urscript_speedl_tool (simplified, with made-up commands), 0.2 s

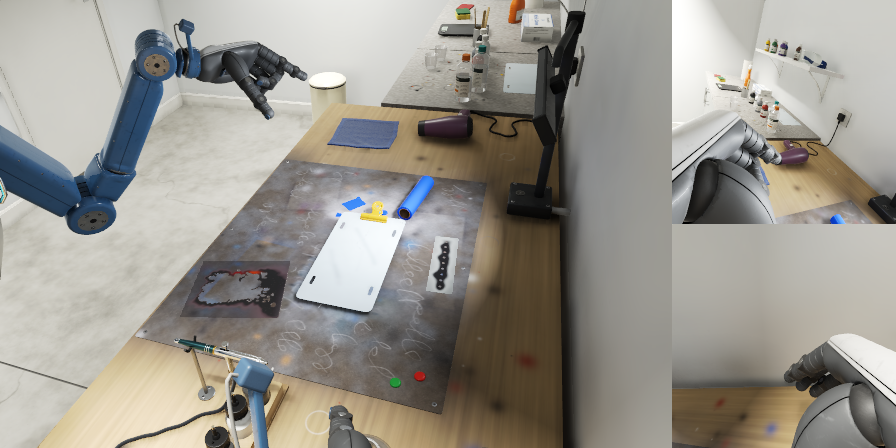R 50 521 312, 23 61 76, 93 9 -35, 136, tips 21 -15 175, 30 148 177, 6 149 178, -18 150 173, -40 147 146. L -137 413 1090, 77 60 -24, -41 17 -89, 97, tips 21 16 175, 22 -143 178, 9 -62 112, -15 -57 101, -31 -54 93. Camera 687, -3 58 81, 100 6 0

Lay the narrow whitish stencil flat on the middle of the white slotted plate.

right: speedl(in_tool([0.000, 0.000, 0.000, 0.00, 0.00, 0.00]), a=5)
right: rq_move(0)
right: set_thumb([0.000, 0.000, 0.000])
right: set_index([0.000, 0.000, 0.000])
right: set_middle([0.000, 0.000, 0.000])
right: set_ring([0.000, 0.000, 0.000])
right: set_little([0.000, 0.000, 0.000])
left: speedl(in_tool([0.000, 0.000, 0.000, 0.00, 0.00, 0.00]), a=5)
left: rq_move(73)
left: set_thumb([0.000, 0.000, 0.000])
left: set_index([0.001, 0.021, 0.010])
left: set_middle([0.000, 0.002, -0.031])
left: set_ring([0.005, -0.006, -0.031])
left: set_little([0.005, -0.001, -0.025])
